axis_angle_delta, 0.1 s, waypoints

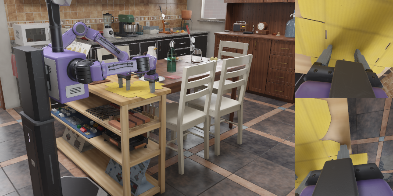R 621 -152 14, 13 1 -99, 0 -100 -1, 0. L 531 41 15, 0 0 -100, 1 -100 0, 72. Base. Camera -639 -1480 571, 64 70 -32, 74 -68 -1

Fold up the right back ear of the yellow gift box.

right position: 0.0 0.3 0.3; rotation: 0.64 -0.77 0.01 6.7
left position: 0.0 0.0 -0.6; rotation: -0.07 0.63 -0.78 0.2
base: 0.0 0.0 0.0
